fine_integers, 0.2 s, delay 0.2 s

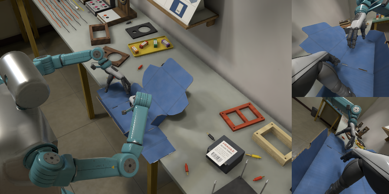R 590 -10 839, 1 2 -100, 32 95 2, 96, tips 15 -13 123, 22 106 124, 4 107 125. L 597 188 823, -26 -34 -90, -76 65 -3, 96, tips 15 12 123, 21 -106 124, 4 -106 126. Base. Camera 96 -887 1969, 38 59 -71, 84 -54 -1
59002,-959,83899,5022,30950,309,9600,1536,-1251,12293,2151,10581,12415,412,10687,12494,59736,18811,82320,11405,-24835,2921,9600,1511,1205,12293,2118,-10568,12423,408,-10587,12554,0,0,0

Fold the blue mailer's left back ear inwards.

59270,-246,78832,4634,31058,401,9600,1528,-1259,12306,2157,10576,12417,389,10672,12519,60542,24733,82369,13726,-21595,3862,9584,1513,1232,12344,2122,-10566,12424,401,-10610,12551,-4,1,1
